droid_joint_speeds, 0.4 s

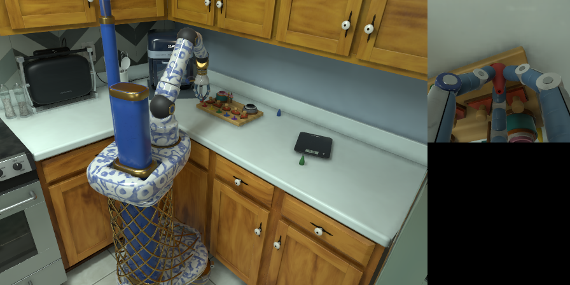R joints 5 34 14 91 -10 55 -6, 566 43 83, 2 0 -100, 95 32 2, 14, tips 0 -13 146, 13 8 146, -14 9 146. Torso joints 579. Base. Camera -1049 -700 795, 81 32 -50, 40 -92 4

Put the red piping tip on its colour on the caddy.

[0.06, 0.06, 0.00, -0.10, -0.01, 0.03, -0.07, 1.00, 0.000, 0.000, 0.000, 0.000, 0.000, 0.000, -0.003, 0.000, 0.000, 0.000, 0.000, 0.000, 0.000]
